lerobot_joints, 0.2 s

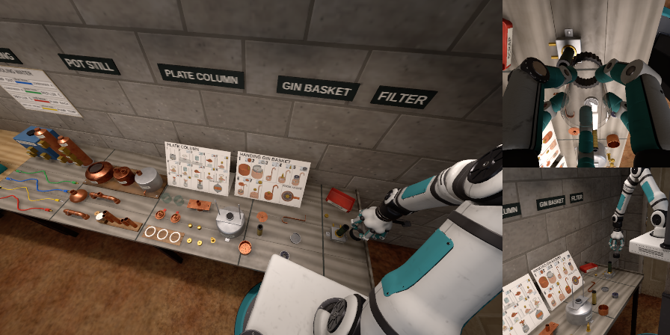R joints 15 31 124 0 25 -152, 470 -111 1023, 0 0 -100, -72 69 0, 46, tips 0 -31 146, 29 -9 146, 17 25 147, -19 25 146, -30 -10 147. Torso joints 872. Base. Camera 11 218 1812, 57 25 -78, 41 -91 0
{"j1.pos": 15.3, "j2.pos": 30.7, "j3.pos": 123.8, "j4.pos": 0.3, "j5.pos": 25.2, "j6.pos": -151.9, "grip.pos": 29, "thumb_x.pos": 0.0, "thumb_y.pos": -30.6, "thumb_z.pos": 146.1, "index_x.pos": 28.8, "index_y.pos": -9.3, "index_z.pos": 146.1, "middle_x.pos": 17.4, "middle_y.pos": 25.2, "middle_z.pos": 146.7, "ring_x.pos": -18.8, "ring_y.pos": 25.0, "ring_z.pos": 146.2, "little_x.pos": -29.6, "little_y.pos": -9.5, "little_z.pos": 146.5, "t1.pos": 872.3, "forward.pos": 0.0, "left.pos": 0.0, "turn_left.pos": 0.0}

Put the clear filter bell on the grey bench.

{"j1.pos": 19.9, "j2.pos": 32.6, "j3.pos": 127.7, "j4.pos": -0.5, "j5.pos": 19.7, "j6.pos": -149.7, "grip.pos": 19, "thumb_x.pos": 0.0, "thumb_y.pos": -19.9, "thumb_z.pos": 141.6, "index_x.pos": 14.9, "index_y.pos": -4.6, "index_z.pos": 140.1, "middle_x.pos": 7.0, "middle_y.pos": 11.5, "middle_z.pos": 139.7, "ring_x.pos": -9.7, "ring_y.pos": 12.4, "ring_z.pos": 139.7, "little_x.pos": -13.6, "little_y.pos": -4.0, "little_z.pos": 139.3, "t1.pos": 872.2, "forward.pos": 0.1, "left.pos": 0.0, "turn_left.pos": 0.0}
